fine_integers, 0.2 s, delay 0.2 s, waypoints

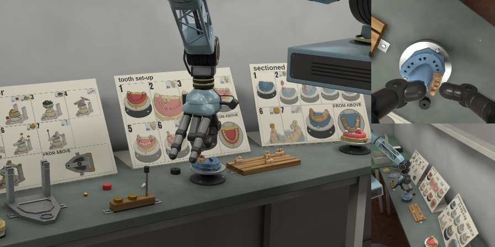R 506 139 99, -1 -3 -100, -26 97 -3, 16, tips 0 -21 158, 30 121 160, 0 18 160, -30 123 158. Camera -631 1381 600, 68 -69 -25, -71 -70 1
50568,13936,9944,4021,-31026,458,1602,0,-2106,15757,3034,12122,16011,0,1826,16017,-3034,12318,15843

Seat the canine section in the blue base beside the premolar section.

49896,6910,10846,8498,-30072,268,2078,0,-2256,15757,3034,12435,15680,0,2070,16017,-3034,12478,15757
